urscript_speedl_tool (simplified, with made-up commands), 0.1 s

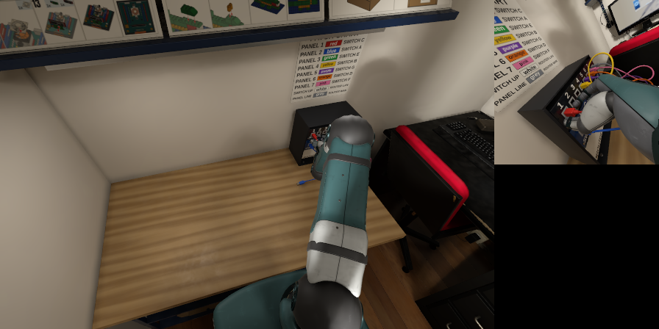R 309 705 783, -35 26 90, 93 0 36, 14, tips 15 26 124, 15 67 125, 7 44 70. Base. Head -15 49. Camera 1725, 0 75 66, 100 0 0

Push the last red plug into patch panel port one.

speedl(in_tool([0.005, -0.009, 0.001, 0.00, 0.00, 0.00]), a=5)
rq_move(217)
set_thumb([-0.001, 0.012, 0.000])
set_index([0.003, -0.012, 0.000])
set_middle([-0.001, -0.002, 0.013])
set_base([0.000, 0.000, 0.00])
set_head([0.00, 0.00])
